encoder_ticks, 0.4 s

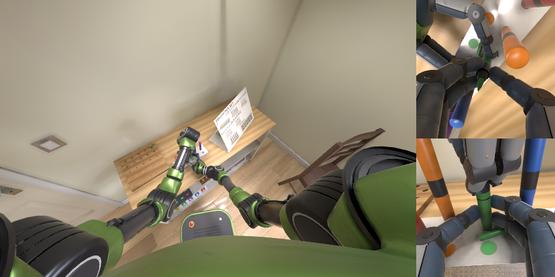R joints -19 3 52 113 -54 -37, 542 49 65, 88 46 -11, 46 -89 0, 8, tips 0 -13 145, 12 12 146, -12 12 146. L joints -25 16 81 -34 -90 -100, 548 54 110, -4 -9 -99, 56 82 -10, 4, tips 0 12 144, 12 -11 146, -12 -8 145. Torso joints 747. Base. Camera 103 -11 939, 53 -8 -84, -15 -99 0
1827,2078,2645,3329,1437,1630,8,0,-13,145,12,12,146,-12,12,146,1761,2225,2971,1665,1028,905,4,0,12,144,12,-11,146,-12,-8,145,747,0,0,2048

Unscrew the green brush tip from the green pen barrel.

1828,2078,2646,3329,1436,1631,0,0,9,134,12,-7,137,-12,-9,135,1758,2240,2952,1657,971,991,13,0,17,145,12,-16,146,-12,-13,146,747,0,0,2048
